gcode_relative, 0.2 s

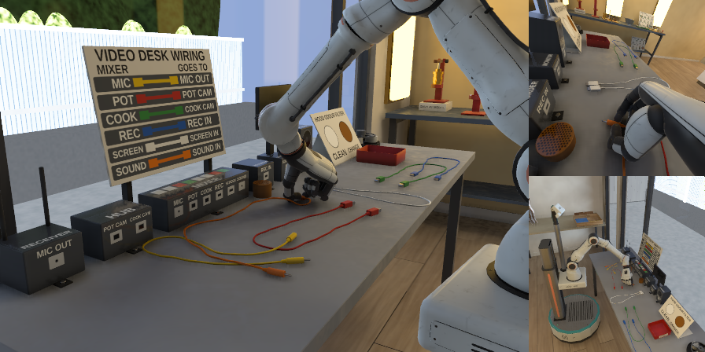R 670 -183 1, 34 -14 -93, -38 -92 0, 0, tips 24 52 154, 27 78 157, 9 62 94, -14 58 84, -30 58 75. Base. Camera -47 769 372, 65 -72 -25, -74 -67 0

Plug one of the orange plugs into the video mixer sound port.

G91 G1 X0.0 Y-0.3 Z-2.1
M100 (thumb) 0.1 1.1 -0.5
M100 (middle) 0.0 0.5 -2.6
M100 (ring) 0.0 0.3 -1.2
M100 (little) -0.4 0.7 -1.4
